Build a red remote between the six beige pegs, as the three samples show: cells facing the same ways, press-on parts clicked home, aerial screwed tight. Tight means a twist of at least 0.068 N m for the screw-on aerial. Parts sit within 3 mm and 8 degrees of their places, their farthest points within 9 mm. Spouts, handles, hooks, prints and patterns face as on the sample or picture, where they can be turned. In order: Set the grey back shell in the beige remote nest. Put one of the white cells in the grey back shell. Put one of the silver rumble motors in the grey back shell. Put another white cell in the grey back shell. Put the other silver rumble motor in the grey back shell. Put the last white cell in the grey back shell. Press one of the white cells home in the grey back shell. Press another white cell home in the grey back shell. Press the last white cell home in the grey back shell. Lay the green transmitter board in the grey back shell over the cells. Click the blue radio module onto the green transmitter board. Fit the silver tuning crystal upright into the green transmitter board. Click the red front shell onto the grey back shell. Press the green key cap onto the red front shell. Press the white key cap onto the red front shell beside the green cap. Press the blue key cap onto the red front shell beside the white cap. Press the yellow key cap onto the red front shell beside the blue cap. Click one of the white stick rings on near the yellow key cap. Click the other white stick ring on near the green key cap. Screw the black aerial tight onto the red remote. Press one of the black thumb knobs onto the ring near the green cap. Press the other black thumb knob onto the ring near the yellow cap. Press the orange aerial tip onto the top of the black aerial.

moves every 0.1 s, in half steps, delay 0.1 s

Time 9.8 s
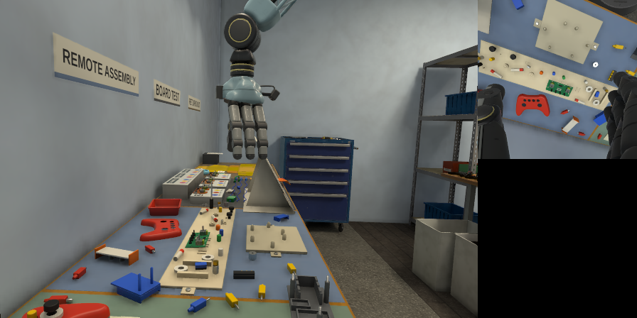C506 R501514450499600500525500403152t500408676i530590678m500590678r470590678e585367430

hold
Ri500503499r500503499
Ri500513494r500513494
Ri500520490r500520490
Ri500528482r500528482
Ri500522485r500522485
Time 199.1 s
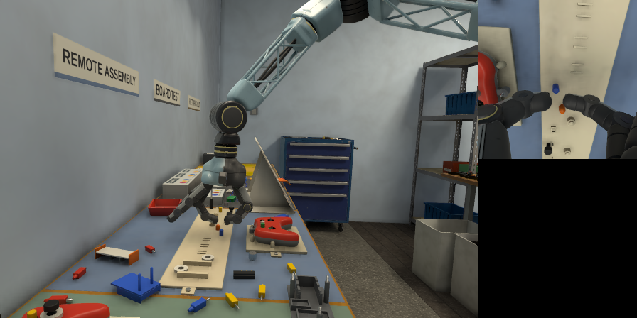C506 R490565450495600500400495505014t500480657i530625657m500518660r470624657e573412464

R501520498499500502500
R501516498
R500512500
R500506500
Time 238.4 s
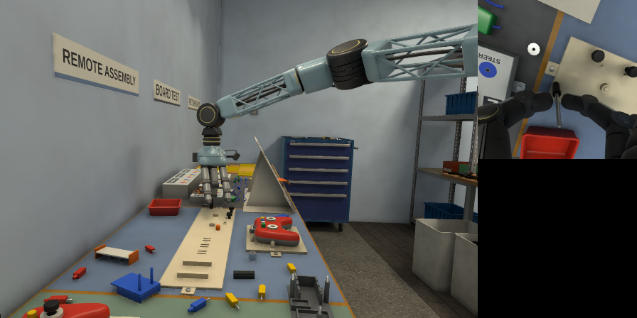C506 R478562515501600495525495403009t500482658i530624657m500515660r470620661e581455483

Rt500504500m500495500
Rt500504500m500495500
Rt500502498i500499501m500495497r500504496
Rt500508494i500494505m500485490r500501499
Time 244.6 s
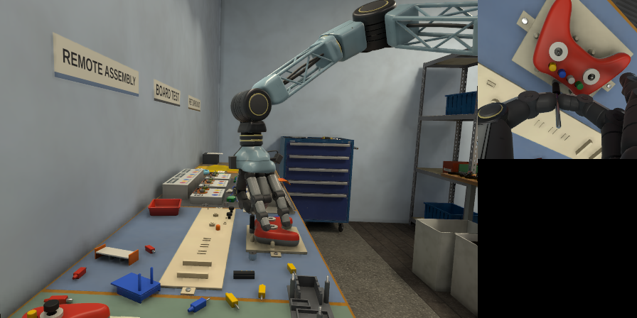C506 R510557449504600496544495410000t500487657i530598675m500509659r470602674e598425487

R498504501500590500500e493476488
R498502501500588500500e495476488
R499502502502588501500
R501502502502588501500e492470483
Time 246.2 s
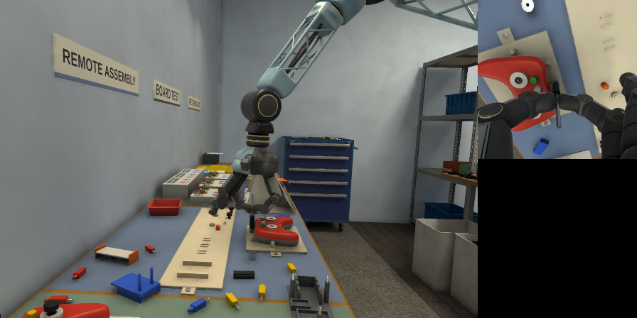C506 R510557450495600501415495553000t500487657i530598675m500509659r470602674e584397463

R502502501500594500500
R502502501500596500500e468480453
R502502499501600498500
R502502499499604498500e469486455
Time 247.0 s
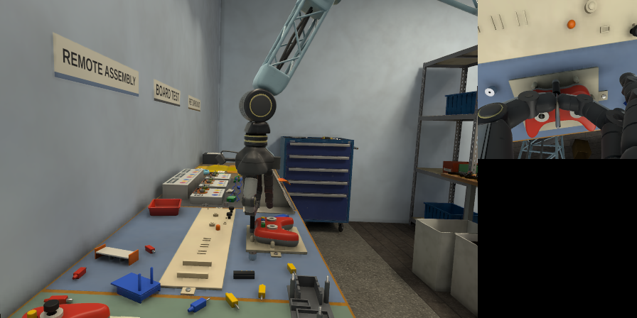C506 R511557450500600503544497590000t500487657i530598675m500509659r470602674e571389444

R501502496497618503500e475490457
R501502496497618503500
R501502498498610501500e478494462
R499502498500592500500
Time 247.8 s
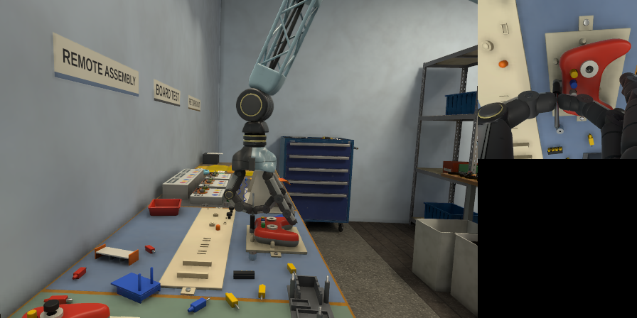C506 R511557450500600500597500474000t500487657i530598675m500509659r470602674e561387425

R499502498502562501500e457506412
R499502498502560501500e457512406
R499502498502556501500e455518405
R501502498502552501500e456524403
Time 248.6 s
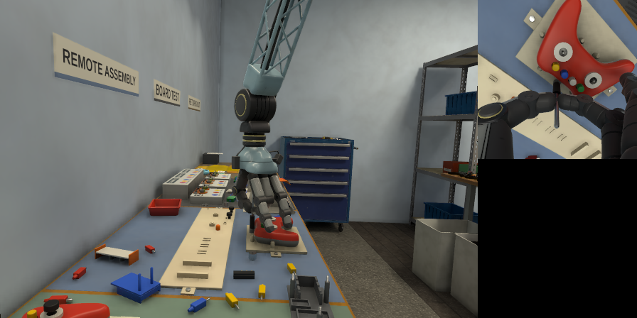C506 R510557449500600500557500418000t500487657i530598675m500509659r470602674e547393395

hold
Rt500514492i500499500m500477485r500506497
Rt500506497m500489494r500503498
Rt500499500i500501500m500499500r500499500e495504488
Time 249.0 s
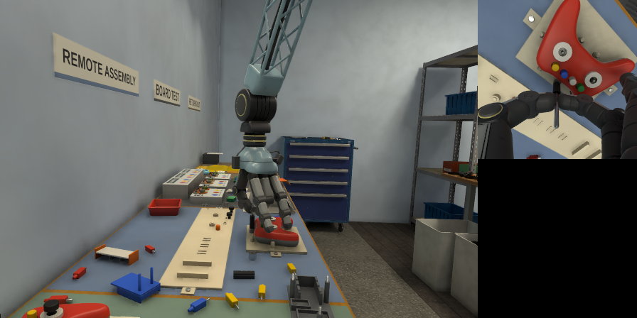C506 R510557449500600500557500418000t500487657i530598675m500509659r470602674e547393395

Ri500501500m500501500r500496502
Rr500495503
Rt500500499r500497502
Rt500498500i500504497m500503500r500502500
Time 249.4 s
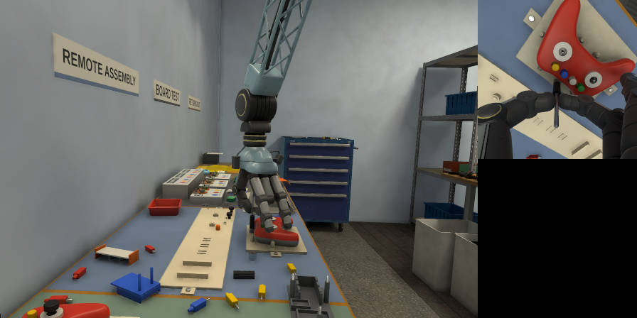C506 R510557449499600500557501418002t500485657i530599675m500511660r470600675e547393393

Rt500496500m500505500r500504498
Rr500505497
Ri500504498m500502500r500505497
Rt500500501i500512493r500509494
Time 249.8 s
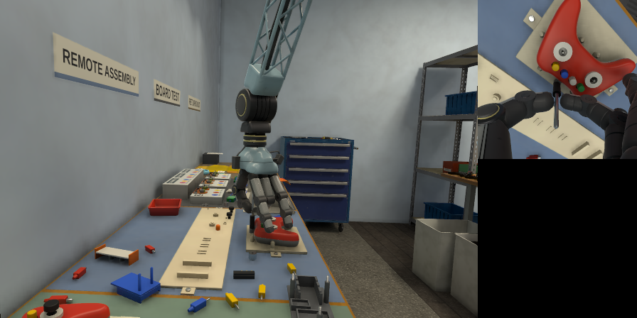C506 R510557449499600500557501418008t500483657i530602673m500515660r470603674e547393393

R500500500500482500500t500501500i500515490r500514490e495506490
R501500502501456498500i500515489r500510493e494508486
R502500501501430498500i500512491r500514489
R501500502500410500500i500508493
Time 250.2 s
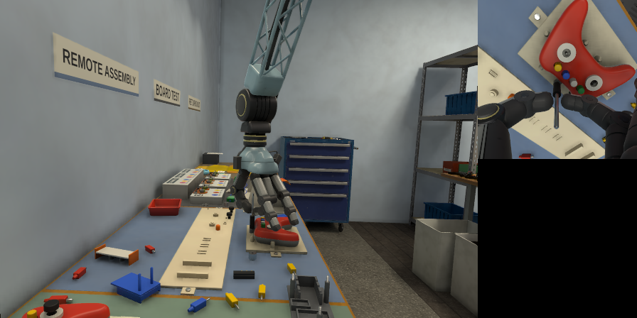C506 R511557449500600500568500427009t500482657i530616664m500515660r470613667e546394392

R501498502498396499500m500500501r500509492
R500500500498388499500i500501499
R499500498500386500500i500505496
R500500500500386500500i500505496r500504497
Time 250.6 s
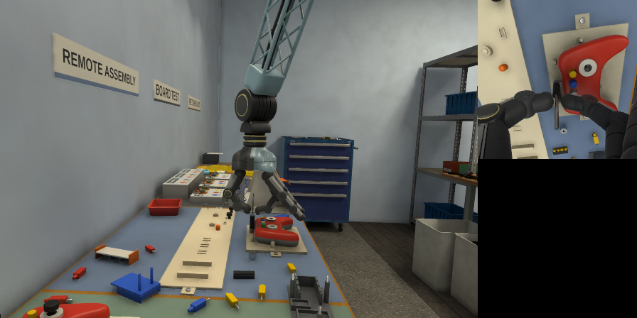C506 R511557450500600500599500489009t500483657i530620661m500515660r470622659e550391400

R499498502498386499500
R500498500498384499500r500503497
R500500500498384499500r500501499
R500500500500386500500
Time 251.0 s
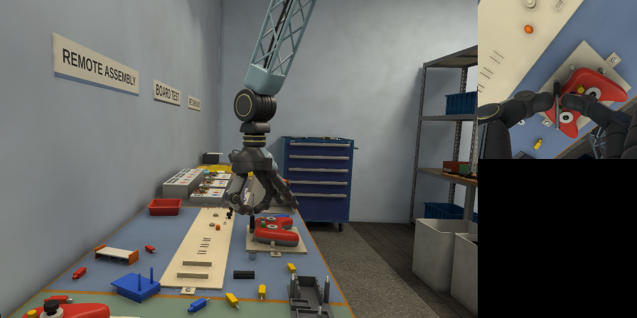C506 R511557450500600501576499565009t500483657i530624658m500515660r470625657e555388411

R500500500498386499500e529494558
R500500500498386499500
R500498500498386499500
R499498498498386499500
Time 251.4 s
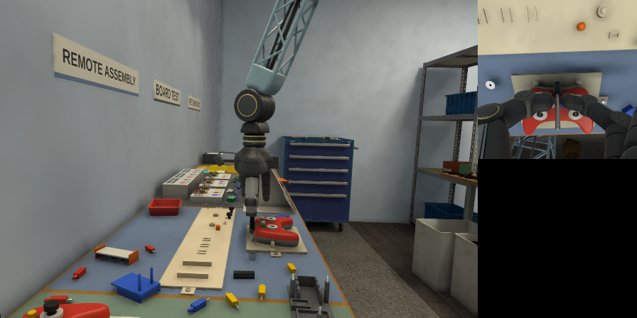C506 R511557450500600501503499600009t500483657i530623658m500515660r470625657e560387422

R501500498498386499500
R501500502498386499500i500502498e531504559
R500500500498386499500
R500500500498386499500
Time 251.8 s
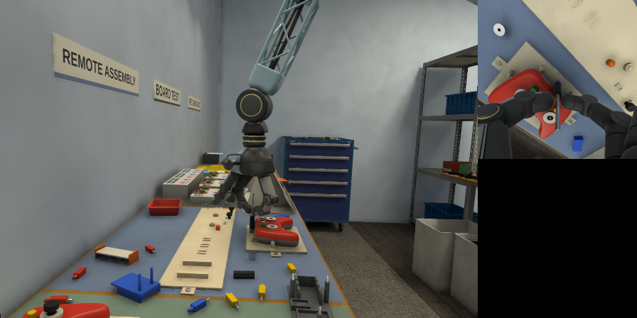C506 R510557449500600501428500570009t500483657i530623658m500515660r470625657e565387432

R501500498498386499500
R500500500498386499500
R502500501498388499500e532516560
R500500500500390500500
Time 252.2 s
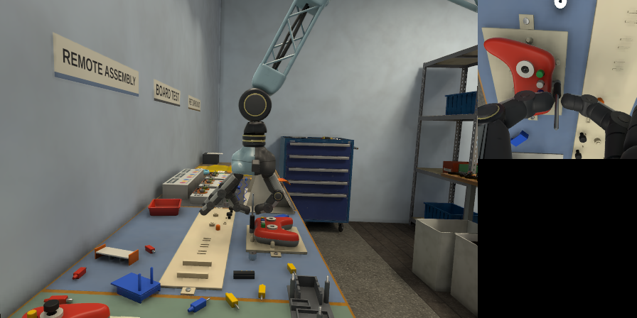C506 R510557449500600501400501495009t500483657i530623659m500515660r470625657e571389443

R500500500500392500500
R501502498498394499500
R501500498498396499500e534526556
R502500501498398499500
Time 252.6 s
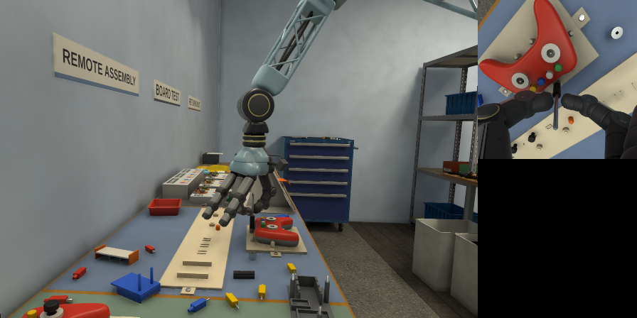C506 R510557449500600501433501426009t500483657i530623659m500515660r470625657e577393453

R502500501498400499500
R500500500500402500500
R500500500500404500500e525528541
R501500498500404500500
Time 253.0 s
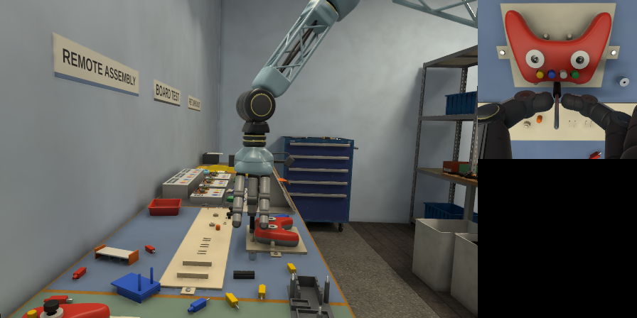C506 R511557450500600501499501400009t500483657i530623659m500515660r470625657e583398463

R500500500498406499500
R500500500498408499500
R500500500500410500500e523530534
R502502499500408500500e531542545
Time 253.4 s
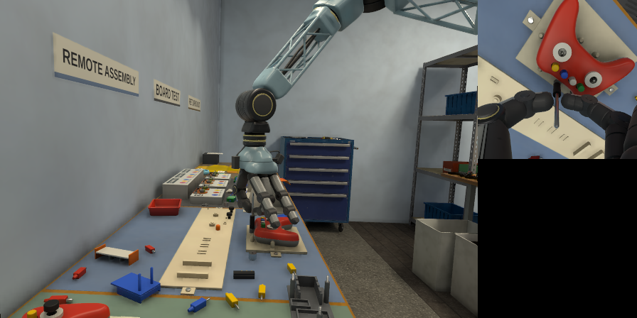C506 R511557449500600500562500422009t500483657i530623659m500515660r470625657e588404471

R501500498500408500500e543564561
R500500500500410500500e537562553
R499500502500414500500
R498500499500422500500
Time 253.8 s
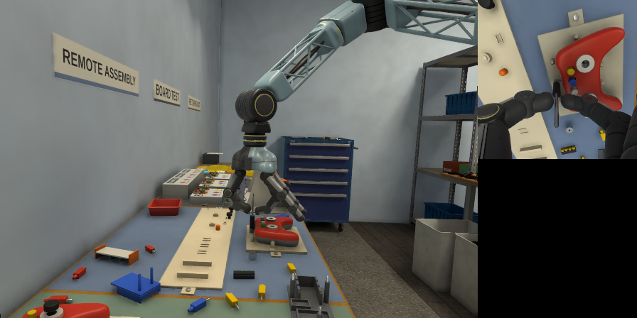C506 R511557450500600501597500476009t500483657i530623659m500515660r470625657e595415481

R501500498498434499500e511520514
R500500500500458500500
R500500500500484500500
hold
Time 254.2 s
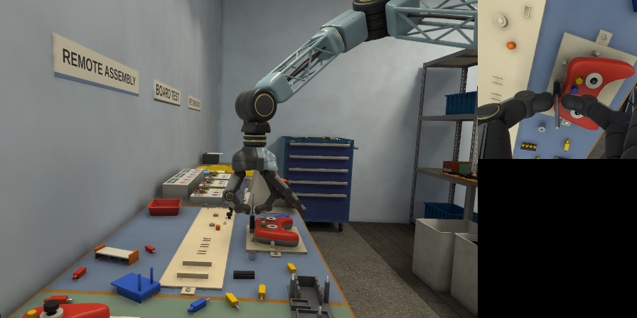C506 R511557450500600500598500522009t500483657i530623659m500515660r470625657e597419484

hold
Ri500502498m500498500
Rt500504501m500495500
R500502500m500494500
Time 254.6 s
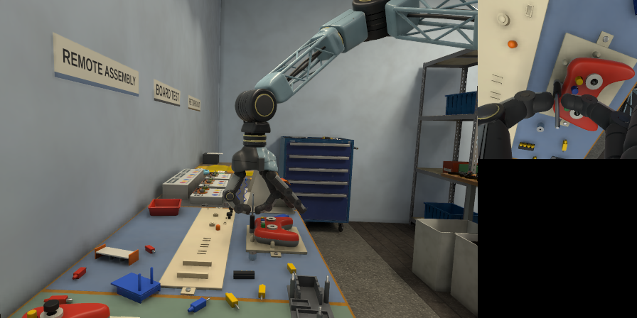C506 R511557450500600500597500523009t500483657i530623659m500515660r470625657e597419484

Rt500504500m500494499
Rt500501500m500499500
Rt500505497i500501499m500491495r500497503
Rt500511493i500498502m500482488r500493506
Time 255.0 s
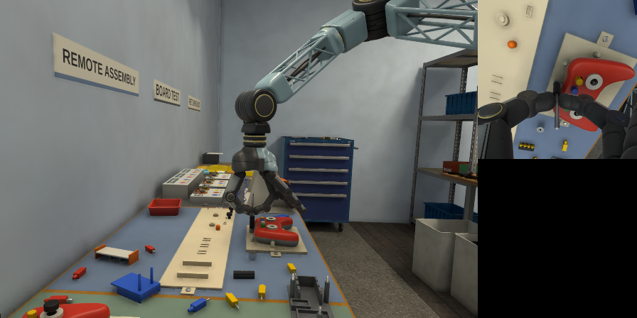C506 R511557450500600500597500522002t500486658i530622659m500511661r470625657e597419484

Rt500516489i500494505m500474481r500493506
Ri500492506r500492506
Rt500516490i500491506m500475482r500492506
R500500500500502500500i500494504r500492506
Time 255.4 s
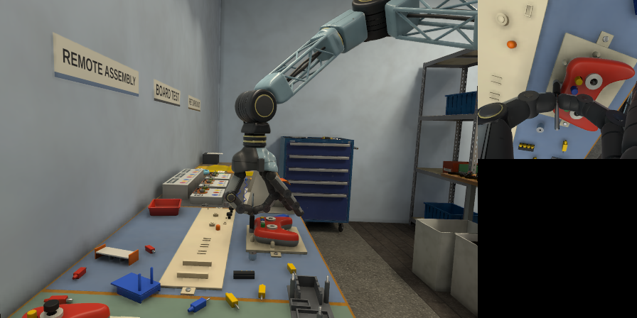C506 R511557450500600500597500522000t500487657i530613667m500509659r470617664e597419484

R500500500500522500500i500498501r500492505
R500500500499548502500r500492505e497492495
R500500500499570502500i500503498r500492505
R500500500499582502500r500492505e491480487
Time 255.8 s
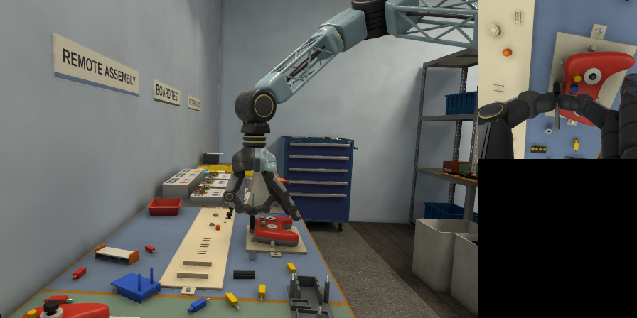C506 R511557450500600500600500500000t500487657i530604673m500509659r470607670e596418483

R500500500500588500500r500492504e479464471
R501500498500590500500e459434442
R500498500502592501500e452426430
R500498500502594501500r500496501
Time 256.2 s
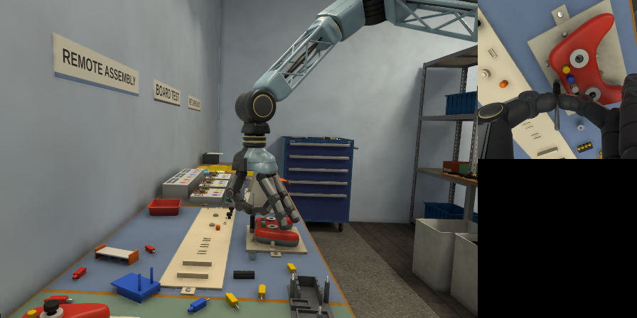C506 R511557449500600500581499441000t500487657i530604673m500509659r470598675e591410476

R499500502502594501500
R501500502502596501500
R500500500502596501500
R500498500502596501500e478472462
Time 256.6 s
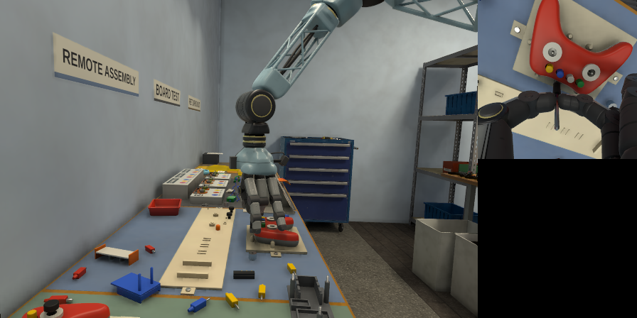C506 R511557450500600500517500402000t500487657i530604673m500509659r470594676e583399464

R500500500502596501500
R500500500502598501500
R501500498502602501500
R500500500502604501500
